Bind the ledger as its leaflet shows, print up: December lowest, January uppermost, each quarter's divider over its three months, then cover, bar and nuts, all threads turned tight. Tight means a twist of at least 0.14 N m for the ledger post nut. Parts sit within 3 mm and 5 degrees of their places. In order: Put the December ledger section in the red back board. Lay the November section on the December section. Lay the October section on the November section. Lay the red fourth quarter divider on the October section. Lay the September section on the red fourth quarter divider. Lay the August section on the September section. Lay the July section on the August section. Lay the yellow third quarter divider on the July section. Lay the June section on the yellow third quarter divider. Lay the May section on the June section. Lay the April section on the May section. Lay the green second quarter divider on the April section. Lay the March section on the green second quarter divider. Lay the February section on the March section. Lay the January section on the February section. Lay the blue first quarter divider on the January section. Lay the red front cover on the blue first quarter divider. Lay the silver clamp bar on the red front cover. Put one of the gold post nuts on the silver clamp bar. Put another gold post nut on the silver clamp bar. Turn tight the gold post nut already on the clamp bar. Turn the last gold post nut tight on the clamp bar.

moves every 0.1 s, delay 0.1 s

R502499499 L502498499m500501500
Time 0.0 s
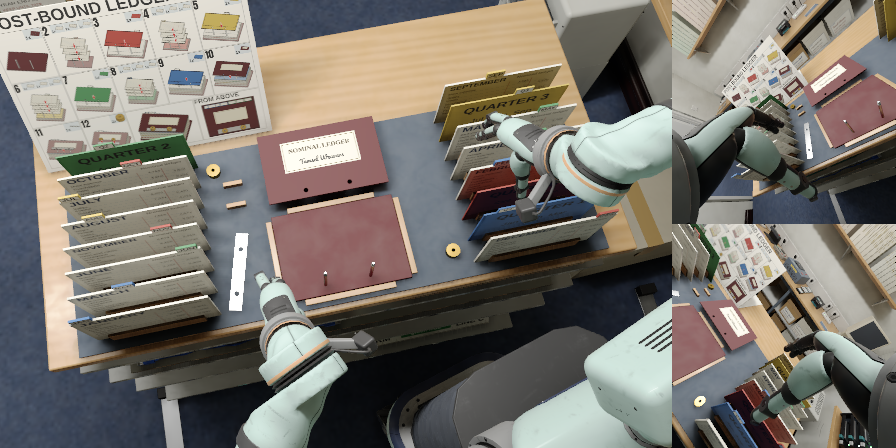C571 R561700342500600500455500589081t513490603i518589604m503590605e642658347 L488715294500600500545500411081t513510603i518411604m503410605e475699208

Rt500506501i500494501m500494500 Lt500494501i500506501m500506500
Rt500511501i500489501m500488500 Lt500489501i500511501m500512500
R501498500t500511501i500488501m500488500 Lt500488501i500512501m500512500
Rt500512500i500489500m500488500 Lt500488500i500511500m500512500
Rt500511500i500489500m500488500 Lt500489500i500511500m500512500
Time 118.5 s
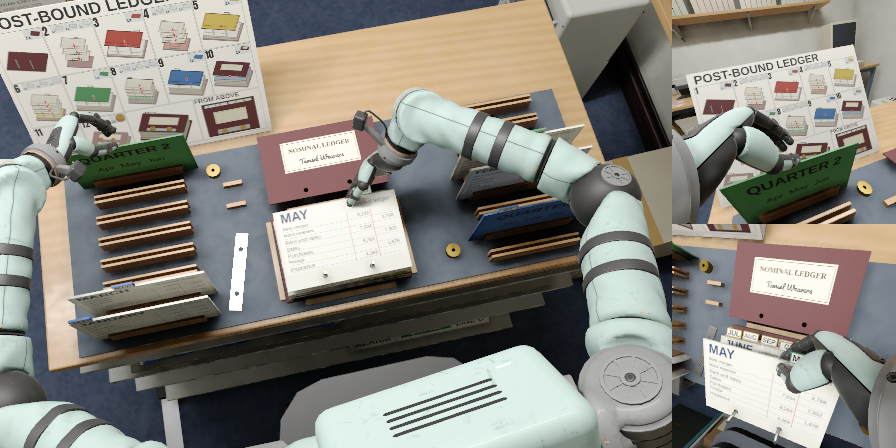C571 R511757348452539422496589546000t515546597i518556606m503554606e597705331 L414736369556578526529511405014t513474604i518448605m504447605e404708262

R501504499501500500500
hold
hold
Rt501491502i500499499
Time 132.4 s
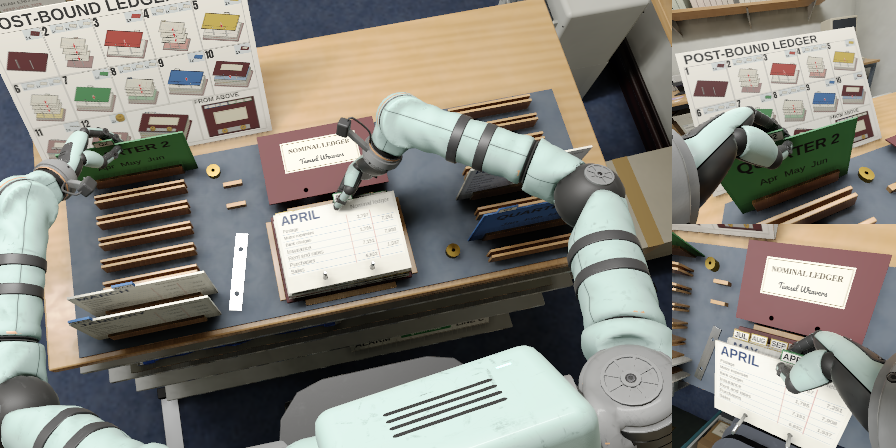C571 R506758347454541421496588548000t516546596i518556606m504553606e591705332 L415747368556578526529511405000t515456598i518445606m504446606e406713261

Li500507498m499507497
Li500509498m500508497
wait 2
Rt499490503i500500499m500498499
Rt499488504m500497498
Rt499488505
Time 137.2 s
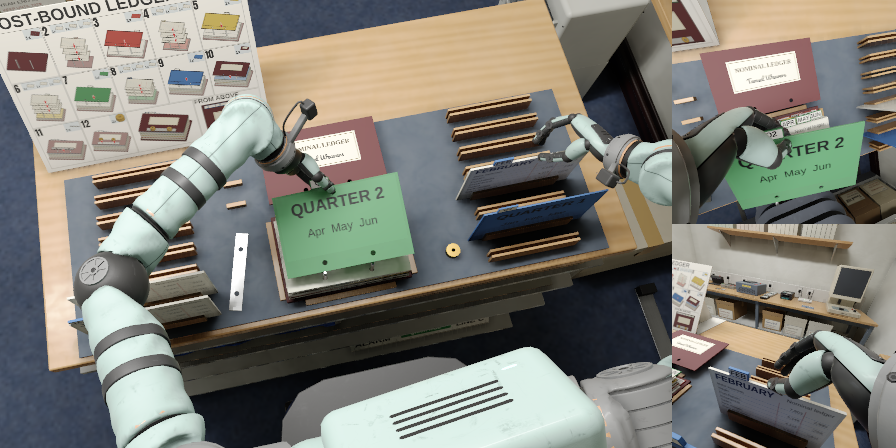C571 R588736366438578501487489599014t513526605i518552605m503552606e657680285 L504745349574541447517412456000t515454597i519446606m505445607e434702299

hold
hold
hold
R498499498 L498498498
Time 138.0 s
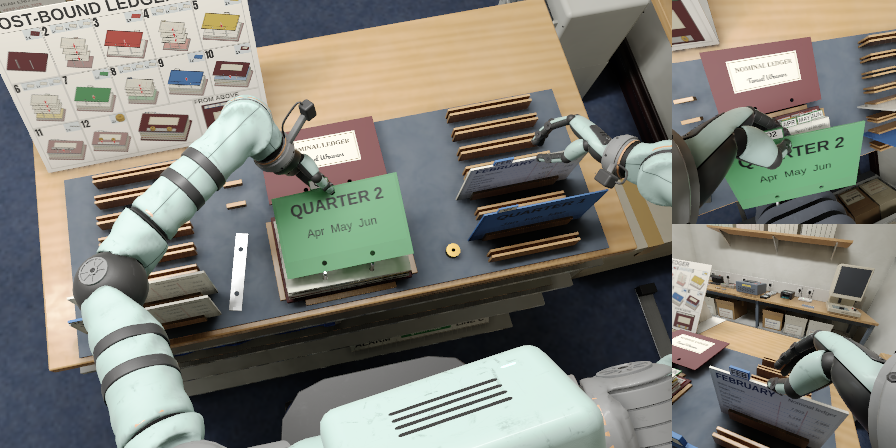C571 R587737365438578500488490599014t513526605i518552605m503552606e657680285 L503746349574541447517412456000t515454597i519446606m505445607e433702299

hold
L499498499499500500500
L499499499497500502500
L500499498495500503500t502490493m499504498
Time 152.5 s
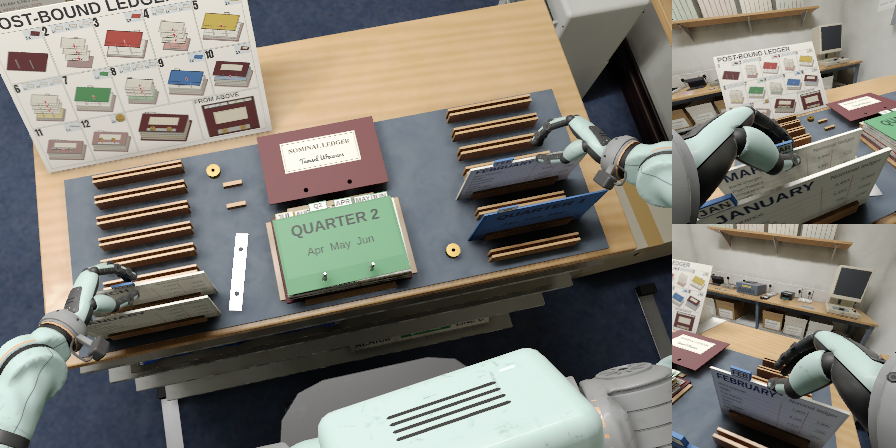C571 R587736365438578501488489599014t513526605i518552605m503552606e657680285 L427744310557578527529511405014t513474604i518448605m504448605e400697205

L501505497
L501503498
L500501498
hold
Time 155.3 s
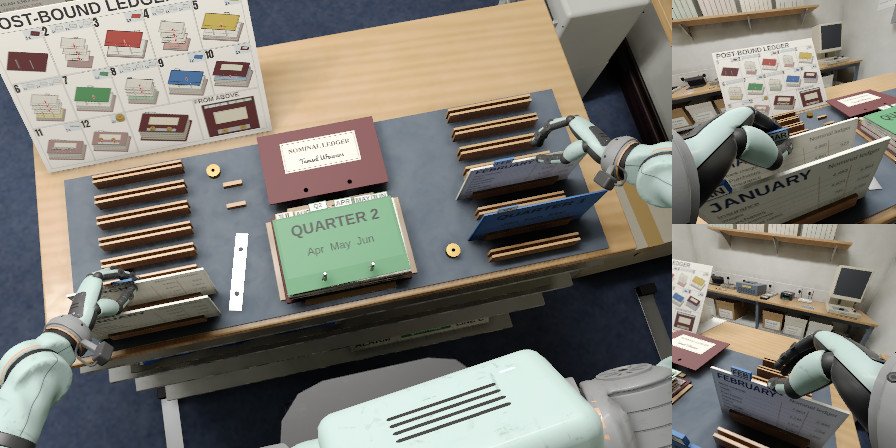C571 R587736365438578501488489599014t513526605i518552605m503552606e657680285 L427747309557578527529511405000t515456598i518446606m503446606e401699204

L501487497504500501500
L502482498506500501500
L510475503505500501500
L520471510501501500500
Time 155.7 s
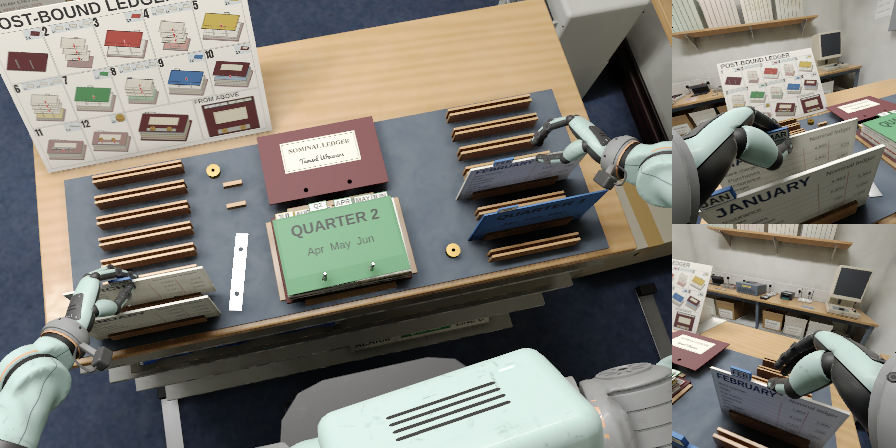C571 R587736365438578501488489599014t513526605i518552605m503552606e657680285 L428742308555577532529518406000t515456597i518446606m503446606e402698201

L532472518493501498500e489496530
L540474524485500497500t502488492m501500500e484493549
L541475528482500496500i500507499e484486563
L540474530482500496500t501488492i500507498m501501499e490487571
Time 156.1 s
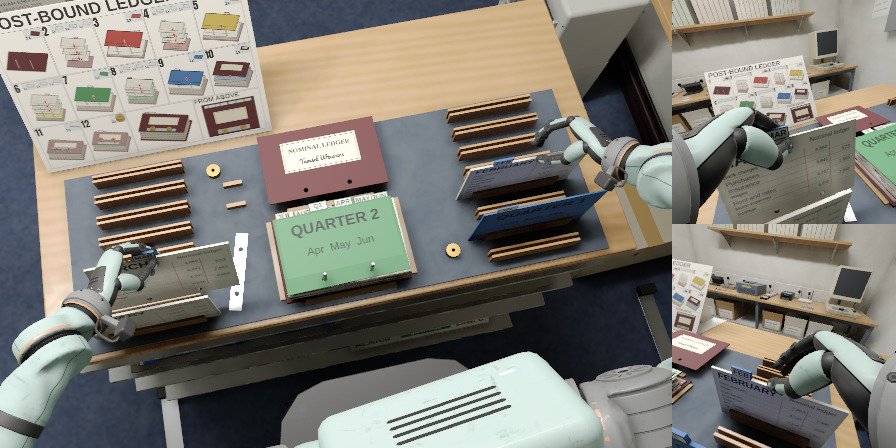C571 R587736365438578501488489599014t513526605i518552605m503552606e657680285 L441730316557578524529508405000t516456597i518446606m503447606e397695214

L538472530482499497500m500503498e497494572
L538472529481500496500m500506498e506497576
L539472528481500496500i499508498m499508497e513495575
L539473528482500497500
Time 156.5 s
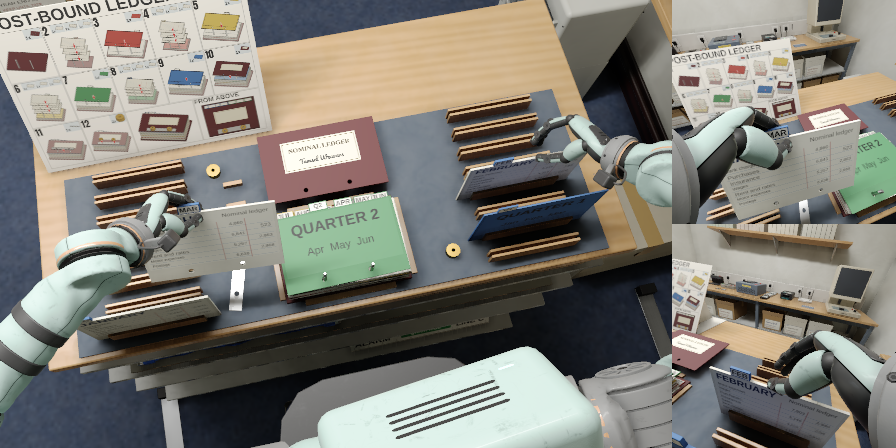C571 R587737365438578501488489599014t513526605i518552605m503552606e657680285 L458719329562578501529478407000t516455597i519445606m504445606e395692246

L538477527482501497500
L537483526482501496500
L536492523483500496500
L535503520483499496500
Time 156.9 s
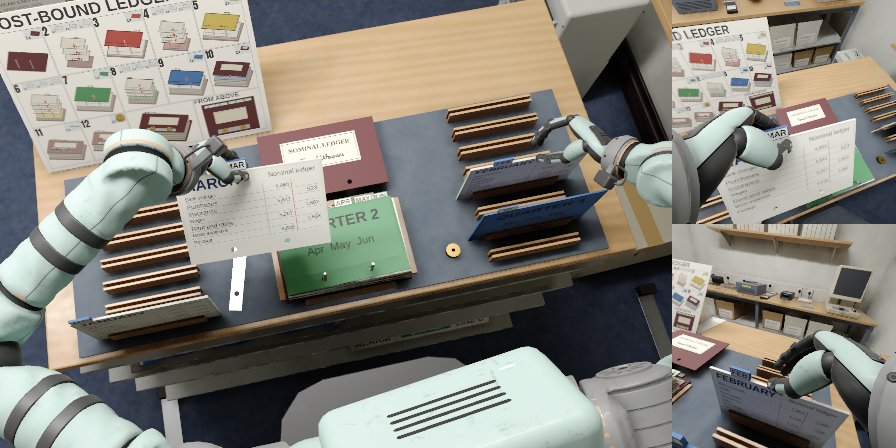C571 R587736365438578501488489599014t513526605i518552605m503552606e657680285 L475710342567571478526450417000t516455597i518445606m503447605e405687276

L533517516482499496500
L531529511483500496500
L527539506485500496500e529524520
L523546502486500497500e526529513
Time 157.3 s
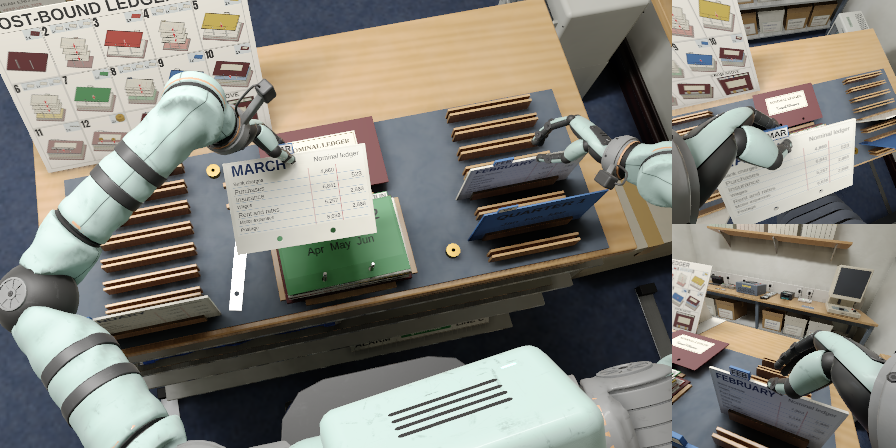C571 R587736365438578501488489599014t513526605i518552605m503552606e657680285 L491717349571558460522428435000t516455597i518445606m503447605e419688293

L519547500488499497500
L517543499489499497500
L513535498491499498500
L509524498494499498500
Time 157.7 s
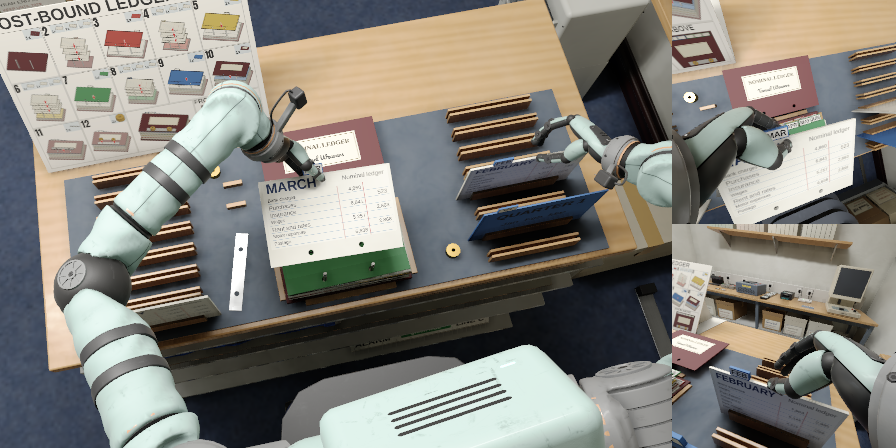C571 R587736365438578501488489599014t513526605i518552605m503552606e657680285 L500737350573545449518415451000t516455597i518445606m503447605e430699298

L504513498
L501503498500500500500
hold
hold
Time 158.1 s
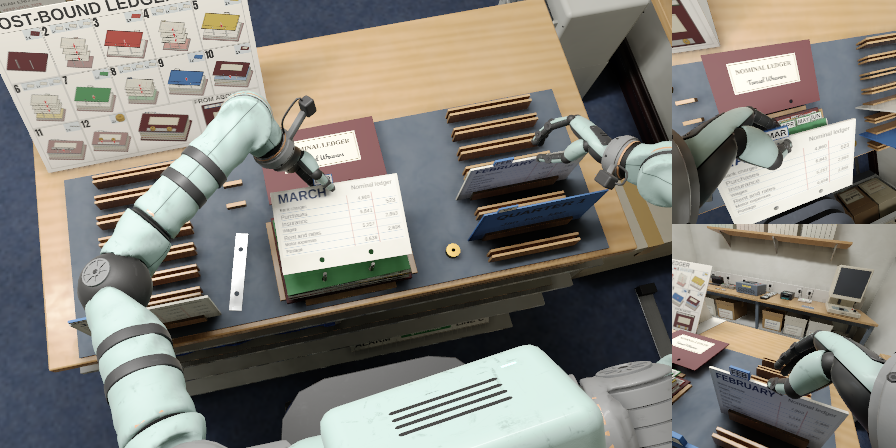C571 R587736365438578501488489599014t513526605i518552605m503552606e657680285 L503744350574541447517412456000t516455597i518445606m503447605e434703299

hold
hold
L498498499
hold
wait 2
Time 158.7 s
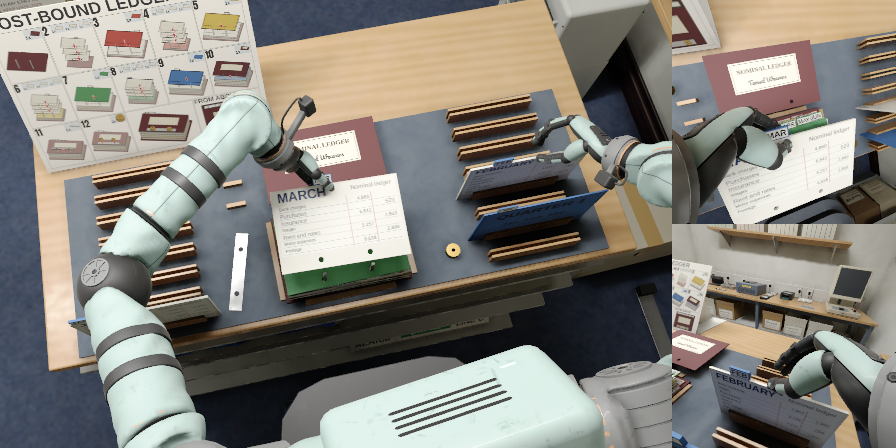C571 R587736365438578501488489599014t513526605i518552605m503552606e657680285 L503744350574541447517412456000t516455597i518445606m503447605e434703299

L499502493500499500500
L500504488500498500500
L500503489500498500500
L500502492
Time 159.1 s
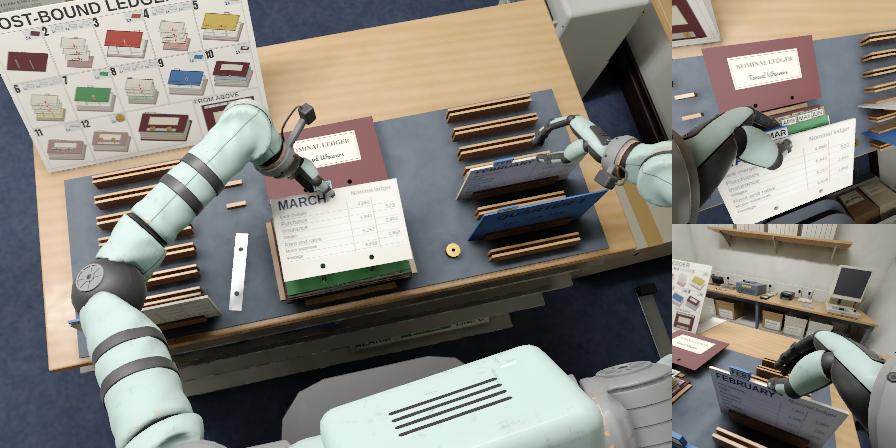C571 R587736365438578501488489599014t513526605i518552605m503552606e657680285 L503746347575541449518412456000t516455597i518445606m503447605e432704297

L499503495500499499500
L499503498
L499503499
R499500499 L499504499
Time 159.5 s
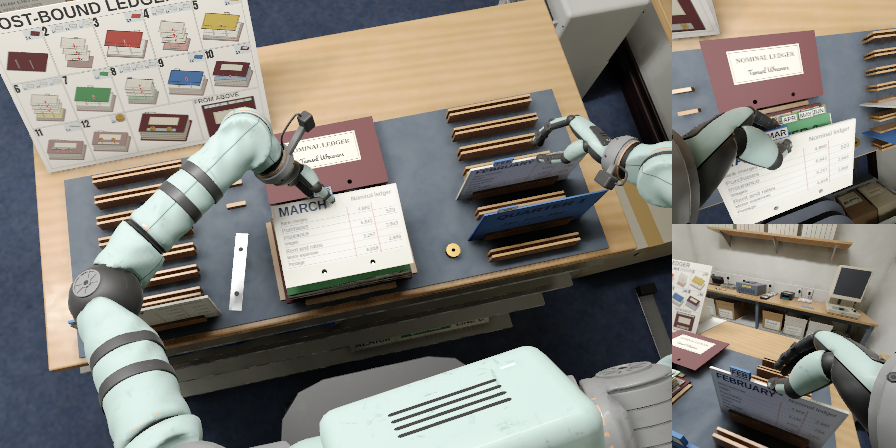C571 R587736365438578501488489599014t513526605i518552605m503552606e657680285 L503747346576541449518412456000t516455597i518445606m503447605e431706296

R499507499 L499504498
R499514498 L499504498
R499514498 L500504499
R499512498 L499506499
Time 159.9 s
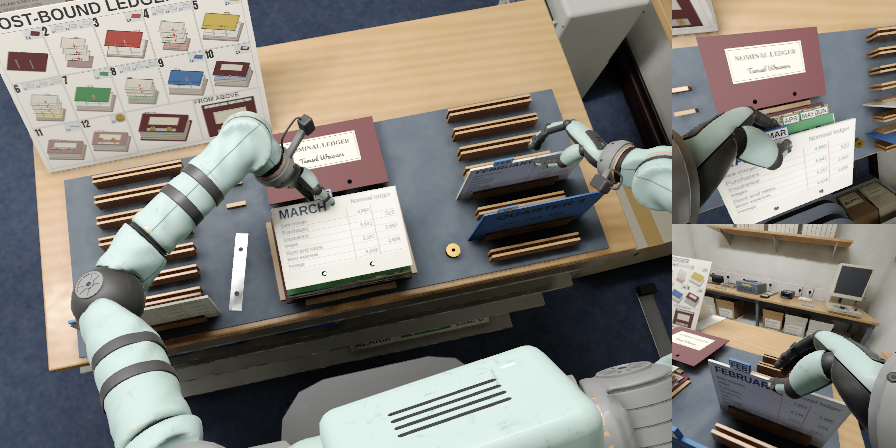C571 R587741365437578501487489599014t513526605i518552605m503552606e657683285 L503750346576541449518412456000t516455597i518445606m503447605e431707296

R500509497 L499509499500500499500
R500507496 L499511499
R500505496 L499510498
R499503497 L499507499
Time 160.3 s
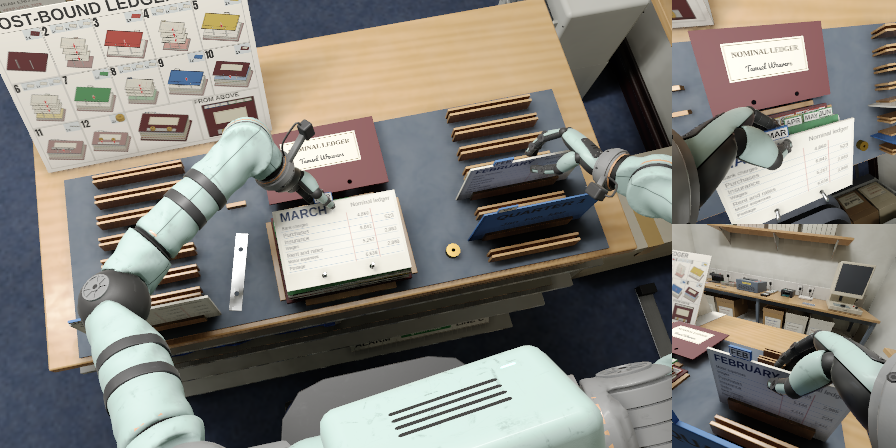C571 R587746364437578501487489599014t513526605i518552605m503552606e656687285 L503755346576540449517412456000t516455597i518445606m503447605e432709295

R499500498
hold
hold
hold
Re500511496
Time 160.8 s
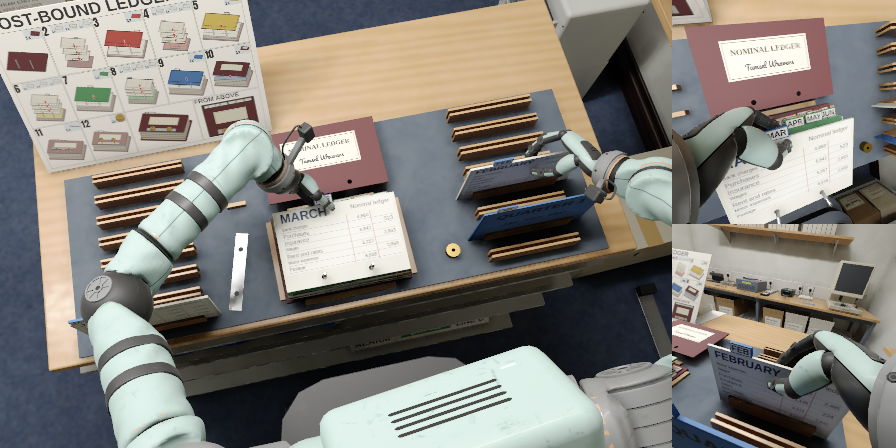C571 R587747364438578501488489599014t513526605i518552605m503552606e656687285 L503756346576540449518412456000t516455597i518445606m503447605e433711295

Re500525489
R499499498e498533487
Re495536487
Re492539487
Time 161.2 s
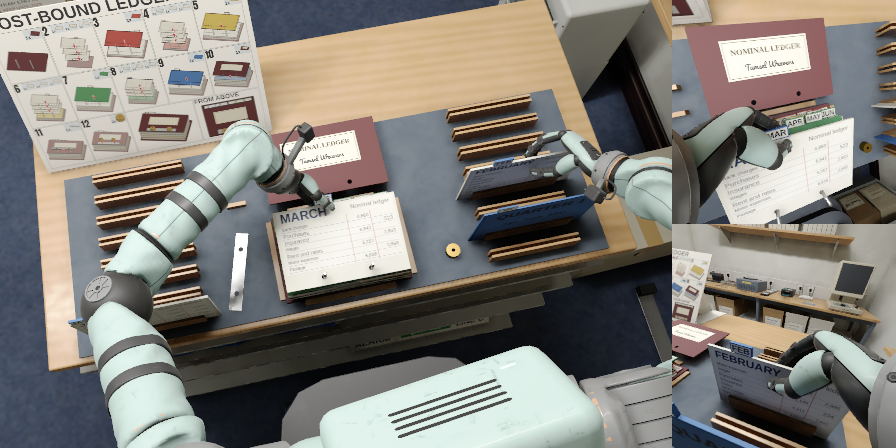C571 R587747364438578501487489599014t513526605i518552605m503552606e656696281 L503756346576540449518412456000t516455597i518445606m503447605e433710295

R499498499e489539488
Re491527493
R499498499
hold
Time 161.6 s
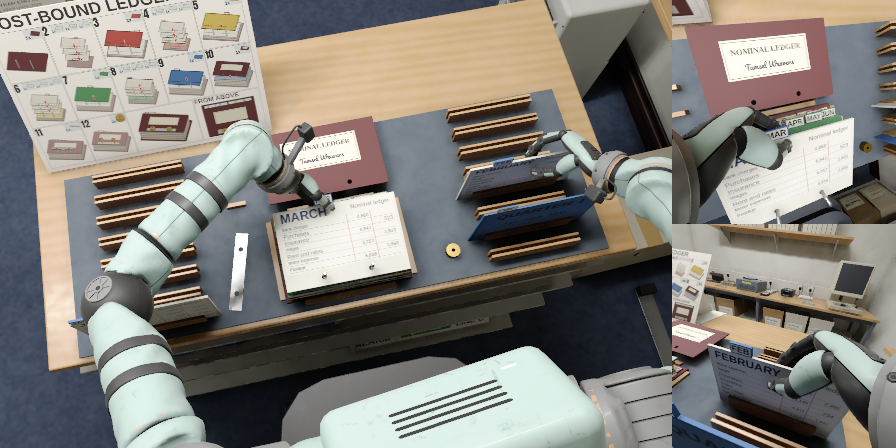C571 R587747364438578501488489599014t513526605i518552605m503552606e653711276 L503756346576540449518412456000t516455597i518445606m503447605e433710295

hold
Rt500508499
Rt502516494
Rt502516494
Rt503516493
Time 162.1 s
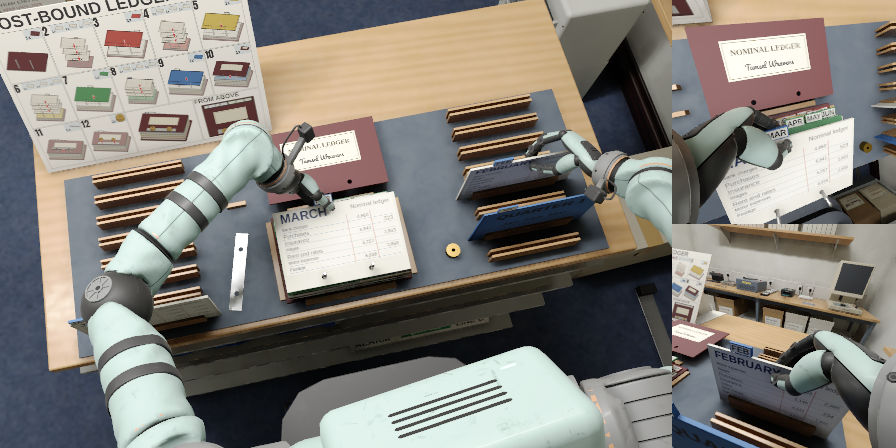C571 R587747364438578501488489599004t514536602i518553605m503552606e653711276 L503756346576540449518412456000t516455597i518445606m503447605e433710295

Rt503515491i500499500
Rt503514491m500499499
Rt503514491i500496500m501497498
Rt503514491m501495498
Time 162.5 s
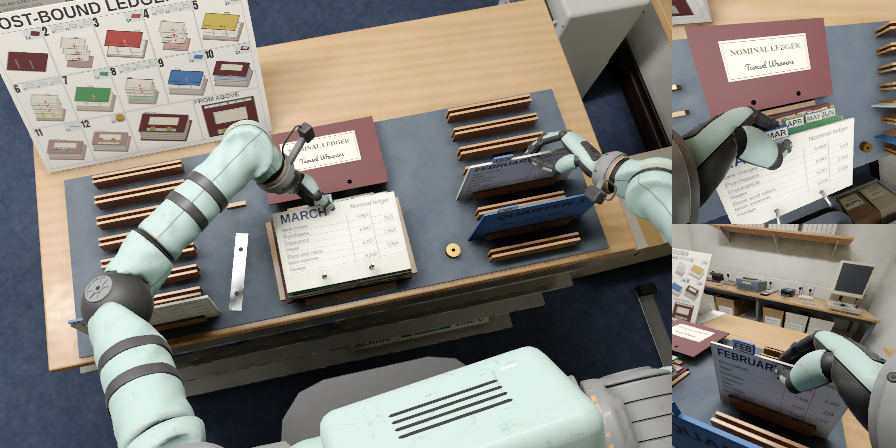C571 R587747364438578501488489599000t515544598i518555606m503555606e653711276 L503756346576540449518412456000t516455597i518445606m503447605e433710295

Rt503513490i500494499m501493497 L499499499
Ri499492498m500492497
Rm499492497
hold
Lt500503500i500499499m501501500
Lt499510503m502501500
Lt499512504m502502500
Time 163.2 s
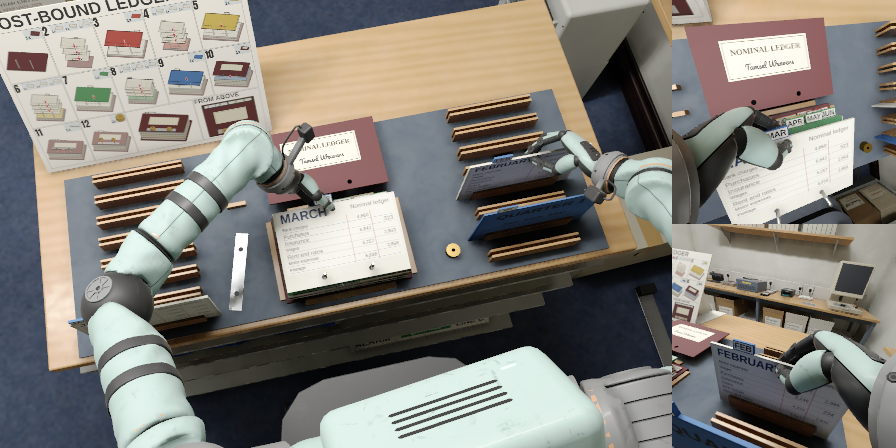C571 R587747364438578501488489599000t515543598i517554606m503554605e653711276 L503756346576540449518412456000t516456597i518445606m503447605e433710295

Lt499513504m501503499
Lt499505501m500503499
Lt500498499m499503499
Lt500495498m498502499
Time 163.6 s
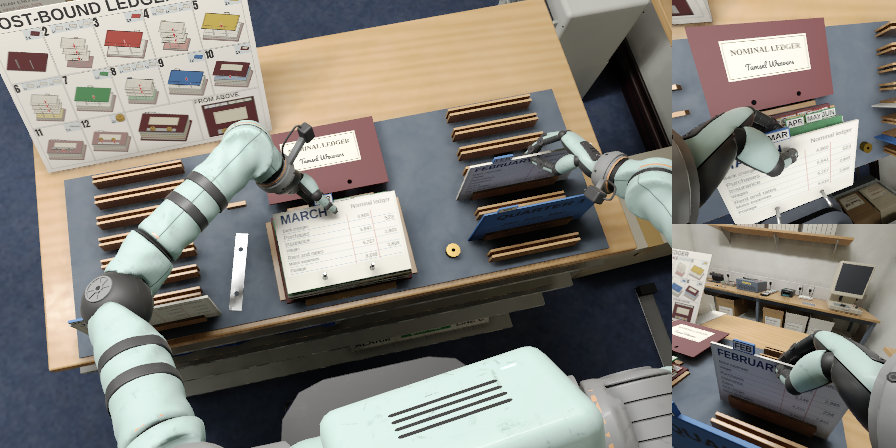C571 R587747364437578501488489599000t515543598i517554606m503554605e653711276 L503756346576540449518412456010t515468601i518444605m504449605e433710295

Lt500496499m498500500
Lm498498500
Lm500496501
Lt500499500m501495501
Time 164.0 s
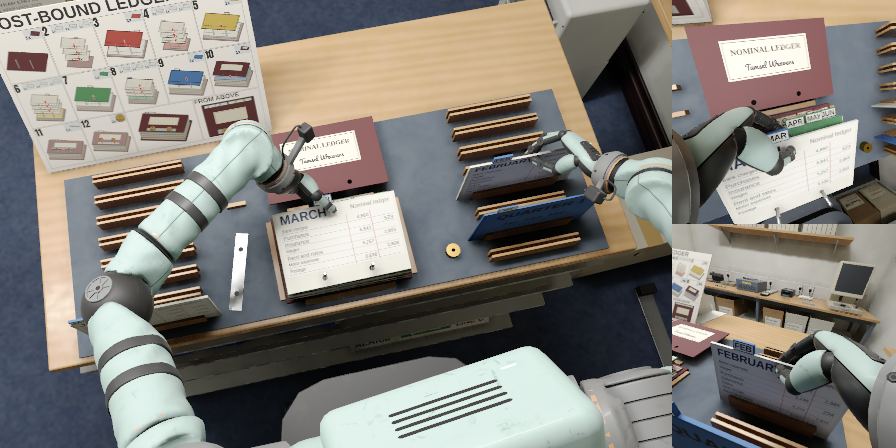C571 R587747364437578501488489599000t515543598i517554606m503554605e653711276 L503756346576540449518412456005t515464599i518444605m502449605e433710295

Lm502497501
Lm502500500
Lt498509505m500503500
R499495497501500500500 L498500500503500503500i499502500m500503499
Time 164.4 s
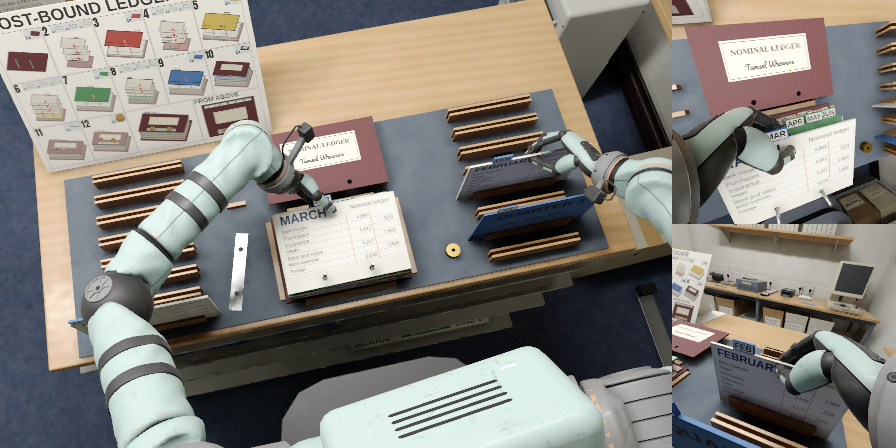C571 R587747364437578501488489599000t515543598i517554606m503554605e653711276 L503756346576540449518412456007t515463600i518443605m504445606e433710295

R499492496502500501500 L497501502506500508500t499503502i499506498m500503498
R500487496504500501500 L494501506508500512500t500492497i499509497m500504497
R499481497506500501500 L491500511510500514500t499503501i500502500m500501500
R492474499 L489500514510500515500m500499501
